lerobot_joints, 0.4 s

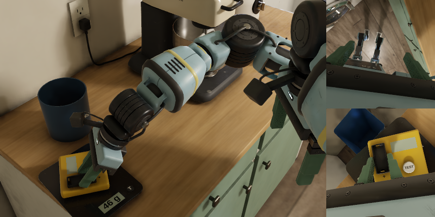R joints -38 145 60 78 -90 48 -142, 726 -242 65, 56 9 -82, 16 -99 0, 30. L joints 159 0 -78 80 -53 105 -91, 359 -70 303, 0 0 -100, 0 -100 0, 110. Torso joints 352. Camera 595 307 723, -7 -76 -65, -100 9 0
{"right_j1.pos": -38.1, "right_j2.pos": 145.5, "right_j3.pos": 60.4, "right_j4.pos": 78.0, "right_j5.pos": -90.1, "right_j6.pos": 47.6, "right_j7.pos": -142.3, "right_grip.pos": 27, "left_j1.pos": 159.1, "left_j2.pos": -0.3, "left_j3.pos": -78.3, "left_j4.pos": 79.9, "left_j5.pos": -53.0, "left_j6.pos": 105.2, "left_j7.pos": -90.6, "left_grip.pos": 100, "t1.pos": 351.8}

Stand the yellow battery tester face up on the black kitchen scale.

{"right_j1.pos": -38.1, "right_j2.pos": 145.5, "right_j3.pos": 60.4, "right_j4.pos": 77.9, "right_j5.pos": -90.0, "right_j6.pos": 47.6, "right_j7.pos": -142.3, "right_grip.pos": 40, "left_j1.pos": 159.1, "left_j2.pos": -0.3, "left_j3.pos": -78.3, "left_j4.pos": 79.9, "left_j5.pos": -53.0, "left_j6.pos": 105.2, "left_j7.pos": -90.7, "left_grip.pos": 100, "t1.pos": 351.9}
